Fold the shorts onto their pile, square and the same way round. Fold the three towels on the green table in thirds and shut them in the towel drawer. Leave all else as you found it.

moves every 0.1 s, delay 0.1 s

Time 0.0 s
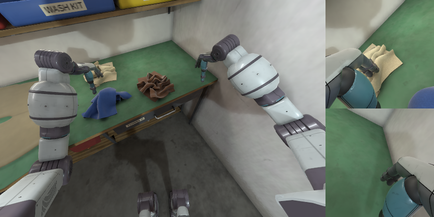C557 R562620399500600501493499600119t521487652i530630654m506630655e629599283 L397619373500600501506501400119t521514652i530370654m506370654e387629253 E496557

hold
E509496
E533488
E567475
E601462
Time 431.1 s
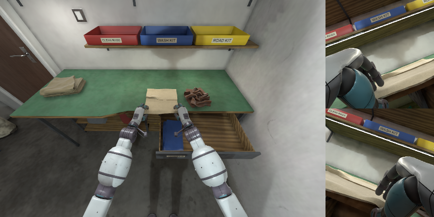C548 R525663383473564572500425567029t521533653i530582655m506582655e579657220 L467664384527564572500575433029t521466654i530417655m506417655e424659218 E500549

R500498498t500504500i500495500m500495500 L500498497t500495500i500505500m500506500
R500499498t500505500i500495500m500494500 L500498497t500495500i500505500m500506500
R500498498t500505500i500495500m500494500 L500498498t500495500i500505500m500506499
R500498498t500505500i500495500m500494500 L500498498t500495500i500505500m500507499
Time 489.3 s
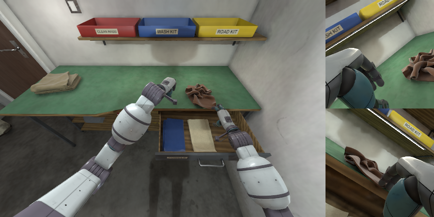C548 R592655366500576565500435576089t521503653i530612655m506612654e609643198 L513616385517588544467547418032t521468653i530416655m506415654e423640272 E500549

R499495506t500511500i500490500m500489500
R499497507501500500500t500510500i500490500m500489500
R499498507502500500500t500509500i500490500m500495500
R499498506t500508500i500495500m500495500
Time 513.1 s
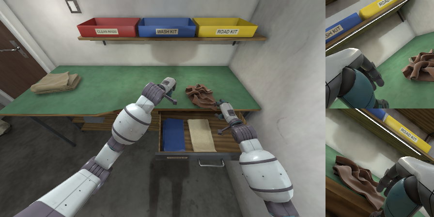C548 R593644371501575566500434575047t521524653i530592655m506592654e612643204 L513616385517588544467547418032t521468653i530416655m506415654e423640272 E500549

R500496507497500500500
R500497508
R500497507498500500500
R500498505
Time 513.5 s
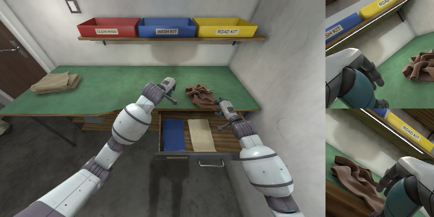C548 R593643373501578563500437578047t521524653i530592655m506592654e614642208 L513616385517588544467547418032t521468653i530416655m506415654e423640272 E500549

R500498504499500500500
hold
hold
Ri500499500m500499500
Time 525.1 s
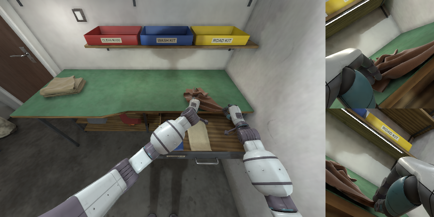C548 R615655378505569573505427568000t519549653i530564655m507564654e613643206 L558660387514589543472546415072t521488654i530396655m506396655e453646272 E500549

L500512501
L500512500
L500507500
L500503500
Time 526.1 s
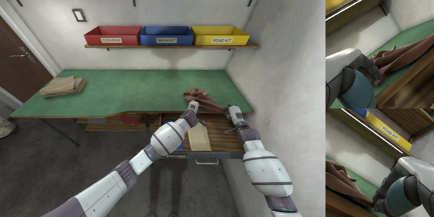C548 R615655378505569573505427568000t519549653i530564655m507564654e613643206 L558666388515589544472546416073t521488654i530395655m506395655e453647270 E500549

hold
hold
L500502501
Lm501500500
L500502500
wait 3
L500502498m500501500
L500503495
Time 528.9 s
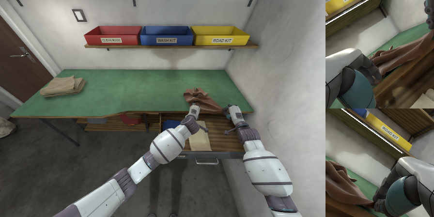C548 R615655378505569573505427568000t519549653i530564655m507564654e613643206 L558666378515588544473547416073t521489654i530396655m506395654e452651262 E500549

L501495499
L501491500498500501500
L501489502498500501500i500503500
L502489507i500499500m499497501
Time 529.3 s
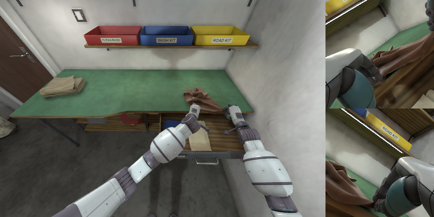C548 R615655378505569573505427568000t519549653i530564655m507564654e613643206 L558663378514589543473545415068t521489654i530400655m506401654e452650263 E500549

L501492513i500496500m499495501
L501496516i500495500
L501499516m500497500
L501502513e500494511
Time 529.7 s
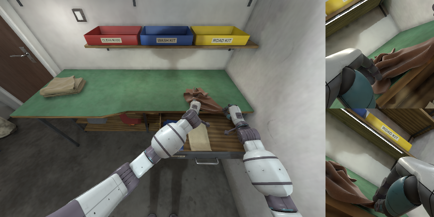C548 R615655378505569573505427568000t519549653i530564655m507564654e613643206 L559661383513590542472544415072t521489654i530396655m505396655e454648267 E500549

L500501511e499495510
L499502509
L500503506
L501501504
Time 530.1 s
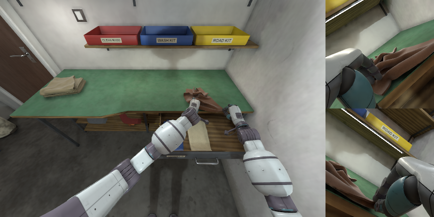C548 R615655378505569573505427568000t519549653i530564655m507564654e613643206 L559661387513590542472544415073t521489654i530396655m506395655e455646271 E500549

hold
L500500500
hold
L499501500i499500500
L499504503i499500499
L499507506501501499500
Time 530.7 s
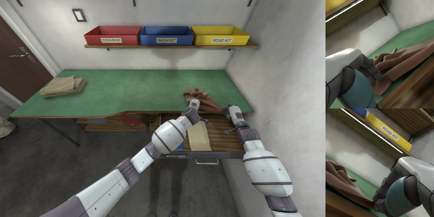C548 R615655378505569573505427568000t519549653i530564655m507564654e613643206 L559661388513590542472544415073t521489654i530396655m506395655e455646272 E500549

L500510505
L500511502
L500509500
Li501500501
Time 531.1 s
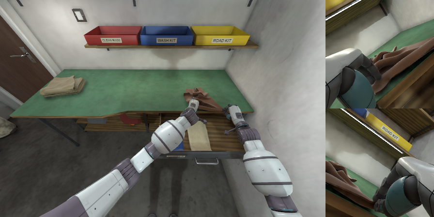C548 R615655378505569573505427568000t519549653i530564655m507564654e613643206 L559665390514589543472545415074t521489654i529395654m506395655e455646271 E500549

hold
Li501501501m500501500
hold
hold
Li501501500
Lm500502500
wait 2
L501503499
L501503495
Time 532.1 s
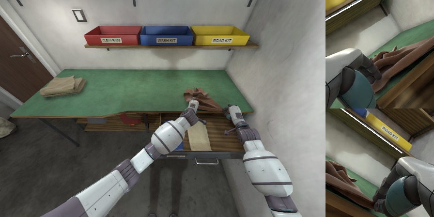C548 R615655378505569573505427568000t519549653i530564655m507564654e613643206 L559665390515589544472546416073t521489654i530395655m506395654e455646271 E500549

L501504490
L500503487i501502500
L500503486
L500502487i501503500
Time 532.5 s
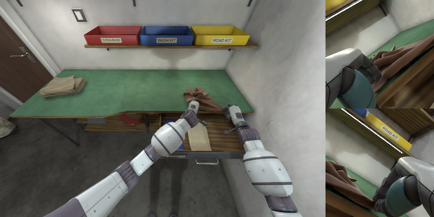C548 R615655378505569573505427568000t519549653i530564655m507564654e613643206 L559665386515589543472546416074t521489654i530394655m506395655e454647269 E500549

L500502487
L500502487m501503500
L500502487i499502501
L500503487
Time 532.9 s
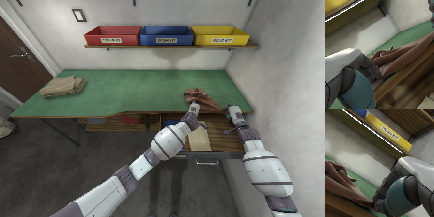C548 R615655378505569573505427568000t519549653i530564655m507564654e613643206 L559666381515589543472546415074t521489654i531395655m506394655e453649265 E500549

L501503487
L501502491i499504500
Lm500505499
Li500505499
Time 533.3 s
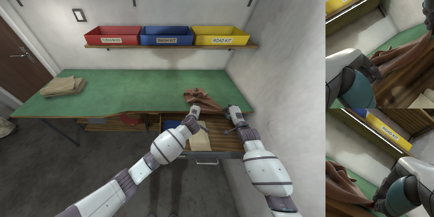C548 R615655378505569573505427568000t519549653i530564655m507564654e613643206 L559666377515589543472546416075t521489654i530394655m506394655e453651261 E500549

Lm500505499
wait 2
L500499498499499501500m500505500
L500495497
L501489497501500500500
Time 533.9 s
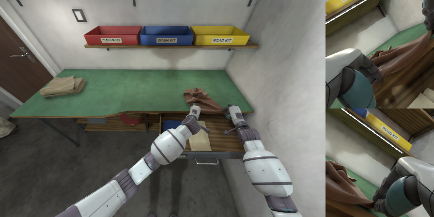C548 R615655378505569573505427568000t519549653i530564655m507564654e613643206 L559665376514589543473545415072t521489654i530397654m506396654e453651261 E500549

L501486499503500499500i500499500
L501490501505500499500i500497500m500497500
L502496502505500498500
L503501504505500498500m500496500
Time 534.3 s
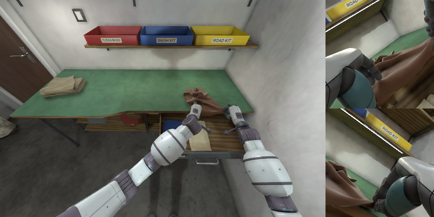C548 R615655378505568573505427568000t519549653i530564655m507564654e613643206 L559661376515587548473550418071t521489654i530397654m506398654e453651260 E500549

L503503506506500498500m500498500
L502505508506500498500e501500498
L502505509505500498500e501500500
L502504511505500498500e503500500
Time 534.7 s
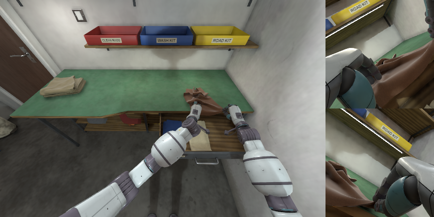C548 R615655378505569573505427568000t519549653i530564655m507564654e613644206 L561662379517582554475557422073t521489654i530396654m506395654e454652259 E500549

L503506511505500499500e505500500
L503505511505500499500e502498504
L503504510503500499500e499496509
L502503508502500499500e497496511
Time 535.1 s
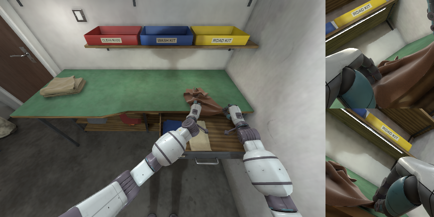C548 R615655378505569573505427568000t519549653i530564655m507564654e612643206 L562664384519578559476562426073t521489654i530396654m506395654e455651260 E500549

L502502506e496496510
Le497497506
L500500501
hold
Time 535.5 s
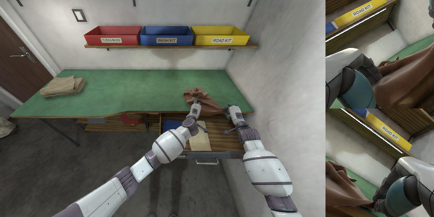C548 R615655378505568573505427568000t519549653i530564655m507564654e613644206 L563664386519577560476563426073t521489654i530396654m506395654e454650264 E500549

hold
L500502499501500500500t500502500i500498500m500498500
L500504498
L500506499i500498500
L500504502
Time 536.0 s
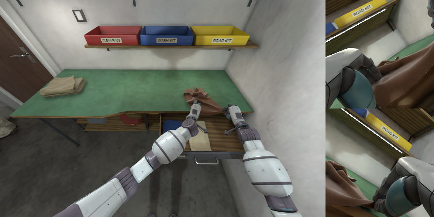C548 R615655378505569573505427568000t519549653i530564655m507564654e613643206 L563665386519577561476564427075t521490654i530394654m506394654e454650263 E500549

L500503506
L500501508
L500500508
L500499506
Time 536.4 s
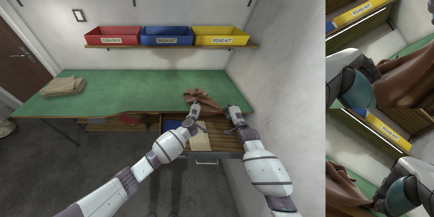C548 R615655378505569573505427568000t519549653i530564655m507564654e613643206 L563666388519577561476564427076t521490654i530393654m506394654e455650264 E500549

L500499505
L500499503
hold
hold
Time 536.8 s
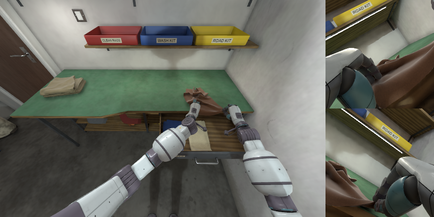C548 R615655378505569573505427568000t519549653i530564655m507564654e613644206 L562666390519577561476564427076t521490654i530393654m506394654e455649265 E500549

hold
L500499499501500499500t500497500i500504500m500503500
L499498498t500496500i500506500m500505500
L498498497
Lt500496500i500505500m500505500
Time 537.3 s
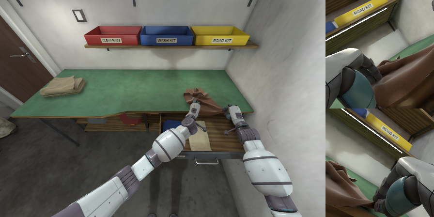C548 R615655378505569573505427568000t519549653i530564655m507564654e613643206 L562665390520576562477565427070t521488654i530398654m506397654e455649264 E500549

L499499498t500497500i500505500m500505500
L500498497t500497500i500505500m500505500
L499498497t500497500i500505500m500505500
L499498497t500496500i500505500m500505500
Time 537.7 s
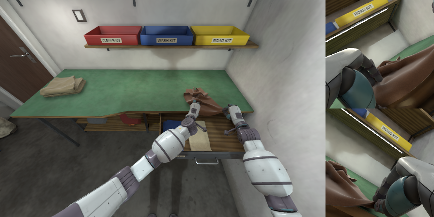C548 R615655378505569573505427568000t519549653i530564655m507564654e613643206 L562665389520576562477565428061t521484654i530403654m506403654e454650264 E500549

L499498497t500496500i500505500m500505500
L500498497t500496500i500505500m500505500
L499498497t500495500i500505500m500505500e495500502
L499498497t500495500i500504500m500505500e494500502
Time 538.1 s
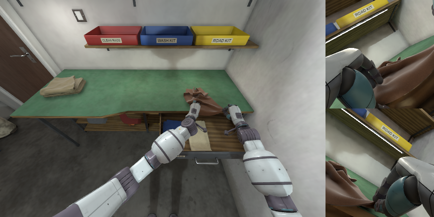C548 R615655378505569573505427568000t519549653i530564655m507564654e613643206 L562664387520576562477565427051t521480654i530410654m506409654e454650263 E500549

L499498497t500495500i500504500m500505500e496500500
L500498497t500495500i500504500m500505500e498501499
L500498496t500495500i500504500m500505500e498501498
L499498496t500495500i500504500m500505500e498501498
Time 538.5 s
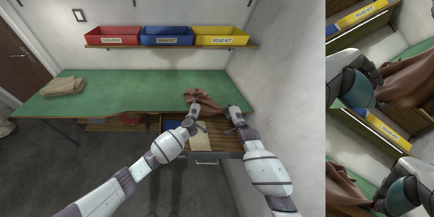C548 R615655378505569573505427568000t519549653i530564655m507564654e613643206 L561663386520576562477565427039t522474654i530415654m506415654e452650263 E500549

L499496497500501500500t500494500i500504500m500505500e498501498
L499498497t500494500i500504500m500505500e498501498
L499498496t500494500i500505500m500505500e498501498
L499498496t500494499i500505500m500505500
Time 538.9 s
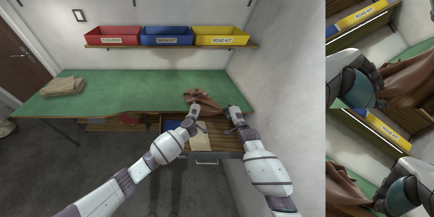C548 R615655378505569573505427568000t519549653i530564655m507564654e613643206 L561662384520576561476565428027t522468654i530420654m506421654e451651262 E500549

L499498497t500494499i500505500m500505500
L499498497t500495500i500505500m500505500
L500498497i500505500m500505500
L499499497t500497500i500505500m500505500
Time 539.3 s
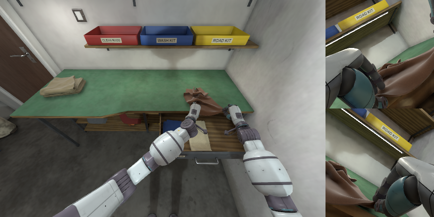C548 R615655378505569573505427568000t519549653i530564655m507564654e613643206 L560661383520576561476565428015t522461653i530426655m506427654e450651262 E500549

L499498498t499495500i500505500m500505500
L499498498t499495500i500505500m500505500
L500499498t500495500i500505500m500505500
L500499498t500495500i500505500m500505500
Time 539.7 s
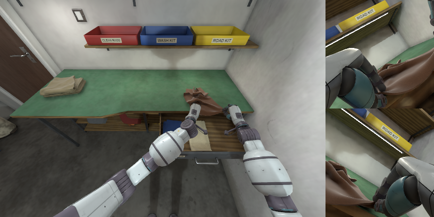C548 R615655378505569573505427568000t519549653i530564655m507564654e613643206 L560660382520576561476565428004t521456653i530432655m506433655e450651261 E500549

L500499498t500495500i500506500m500505500
Lt500494500i500506500m500504500
Lt500492499i500506498
Lt501490497i500508497m500503498
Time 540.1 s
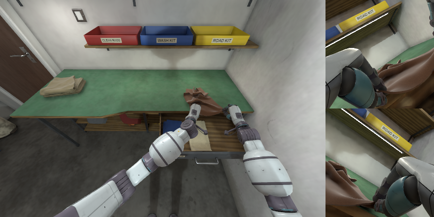C548 R615655378505569573505427568000t519549653i530564655m507564654e613643206 L560660381520576561476565428000t521455655i530434656m506437656e450651261 E500549

Lt502477492i499517494m500508496
Lt504466485i498525489m501512493
Lt504462483i497527488m501513493
hold
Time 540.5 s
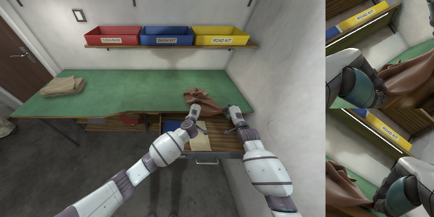C548 R615655378505569573505427568000t519549653i530564655m507564654e613643206 L560660381520576561476565428000t522454654i531436655m506439654e450651261 E500549

hold
Li497525488
R500499500501500500500 L499498500m503508495
R499493502 L498490500502500499500
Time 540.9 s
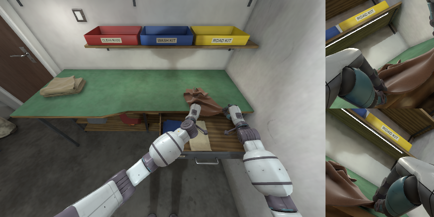C548 R615655378505568573505427568000t519549653i530564655m507564654e613643206 L560660381520576561476565428000t522453654i531437655m504442653e450651261 E500549

R497486505501499500500 L496479500505499498500
R495476508502498500500 L494469500507499498500e494500500
R493471509502498500500 L492462501508500498500
R492467509503497500500 L490459503508500497500
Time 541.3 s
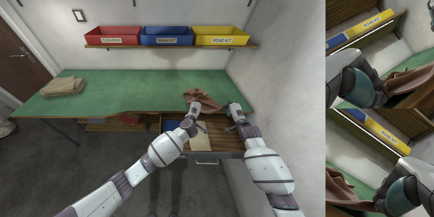C548 R613648380504567574504425567000t519549653i530564655m507564654e614643208 L558650382522571567478571433000t522453654i531437655m507441654e448652260 E500549

R490466508504497500500 L489460503508500497500
R489464506505496500500 L487461504507500498500e489497507
R487462505505496500500 L485461505506500499500e486495511
R485459506506496500500 L483460507505500498500e487494512
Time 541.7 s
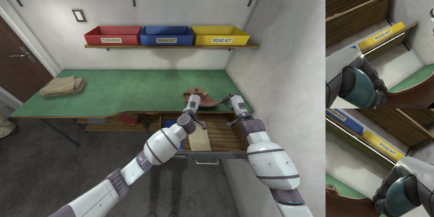C548 R609633383500562578500422562000t519549653i530564655m507564654e618640212 L553632383524563574481578440000t522453654i531437655m507441654e444651262 E500549

R483461505506496501500 L482462506505500498500e487495511
R482461503505496501500 L481462505505499498500e486495510
R481461502505496500500 L481462503505500498500e485494510
R481461501505496500500 L480462502505500499500e483493509
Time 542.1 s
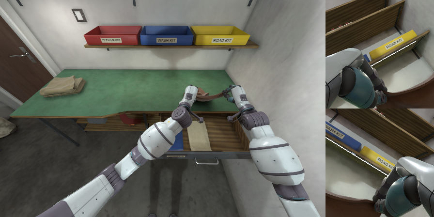C548 R601615385496556583498417556000t519549653i530564655m507564654e622638216 L546615385525557578483582446000t522453654i531437655m507441654e438649266 E500549

R480464500505496500500 L478464500505500499500e483494509
R479463499504496501500 L477463500504500499500e482493510
R477464499504496501500 L476464500504500499500e481492510
R476462499504496501500 L475463500504500499500e480490510
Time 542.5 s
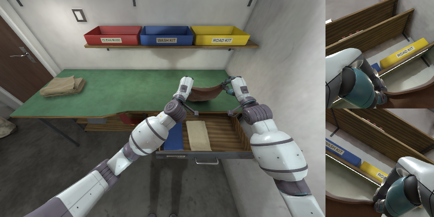C548 R592599385491551586495414550000t519549653i530563655m507564654e623636221 L536600386526551582484586451000t522453654i531437655m507441654e431646271 E500549

R475465499504496500500 L474464499504500498500e479490510
R475465498504497500500 L473464499504500498500e478490510
R474466498504497501500 L472467498504500499500e477490508
R472467499504496501500 L471468498504500499500e477489507
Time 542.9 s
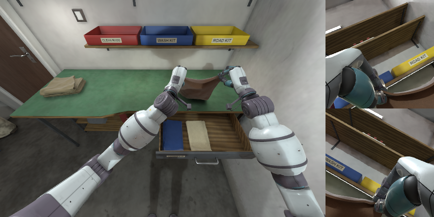C548 R582584385487546588493411545000t519549653i530563655m507563654e623636228 L525584385528546584486589456000t522453654i531437655m507441654e422642275 E500549

R471469499504496501500 L470469499503500499500e476488506
R471472498504496501500 L470471499503500499500e475488505
R470473497504497501500 L469472498503500499500e474488504
R469474497503497500500 L468474497503500499500e472487503
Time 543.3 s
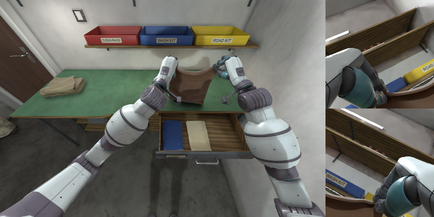C548 R569571384481541589492409540000t519549653i530563655m507563654e620637236 L513571384528542586487591460000t522453654i531437655m507441654e411637278 E500549

R468474497502497500500e491499524 L467474497e471485502
R467475496501497500500 L466475496502500499500e469484500
R466476495502497501500 L465476496502500499500e467484498
R465478495502497501500 L463478495502500499500e466484495
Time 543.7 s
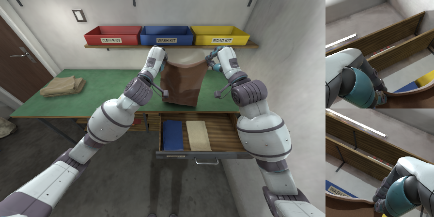C548 R555560382478538590491408537000t519549653i530563655m507563654e615637246 L499560383529539588488592463000t522453654i531437655m507441654e398631278 E500549

R463478494502497500500 L462477494e466483493
R462479493502497500500 L461479494502500500500e465482490
R462481493502497501500 L462481494502500500500e464482487
R465484494 L464484494502499499500e467484486
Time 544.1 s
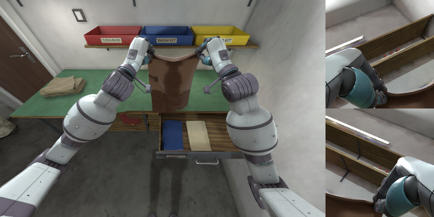C548 R539551380474535590490407534000t519549653i530563655m507563654e606639257 L482551380529536589488593466000t522453654i531437655m507441654e384623276 E500549

R470486495501498500500 L469486494e472485486
R477490496501498500500 L476491496501500500500e479489488
R485493497 L484493497
R493498498 L493497499
